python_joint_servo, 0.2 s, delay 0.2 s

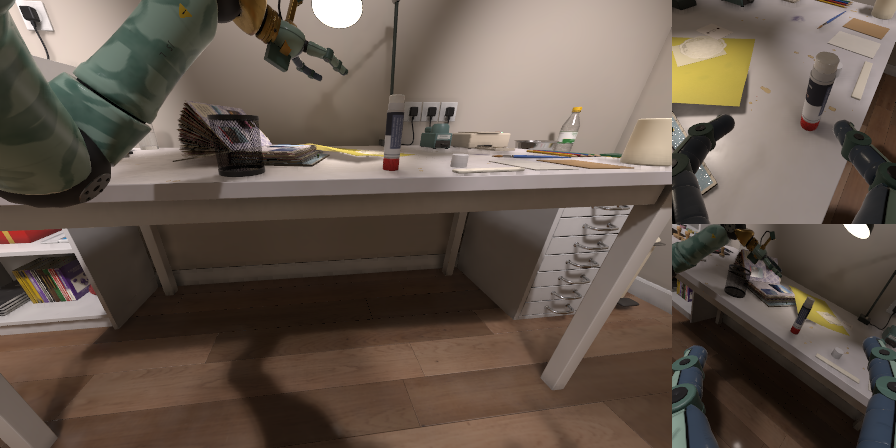R joints 32 51 15 139 118 -59 48, 323 -114 962, 27 96 -7, 88 -22 43, 83, tips 0 -50 96, 0 49 97. L joints 18 59 32 123 -109 69 -86, 442 336 909, 90 -21 -39, -23 -97 -1, 55, tips 0 33 97, 0 -33 96. Torso joints 163. Head 39 23. Camera 114 58 827, 72 58 -39, 63 -78 0
right.servo_j([0.564, 0.891, 0.266, 2.430, 2.053, -1.034, 0.838])
right.gripper.move(0.083)
right.move_thumb(0.000, -0.050, 0.096)
right.move_index(0.000, 0.049, 0.097)
left.servo_j([0.313, 1.025, 0.563, 2.147, -1.897, 1.211, -1.502])
left.gripper.move(0.055)
left.move_thumb(0.000, 0.033, 0.097)
left.move_index(0.000, -0.033, 0.096)
torso.move(0.163)
head.move(0.676, 0.400)

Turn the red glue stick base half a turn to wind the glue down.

right.servo_j([0.567, 0.893, 0.266, 2.430, 2.054, -1.033, 0.840])
left.servo_j([0.463, 1.086, 0.230, 2.121, -1.938, 1.158, -1.428])
left.gripper.move(0.056)
left.move_thumb(0.000, 0.034, 0.097)
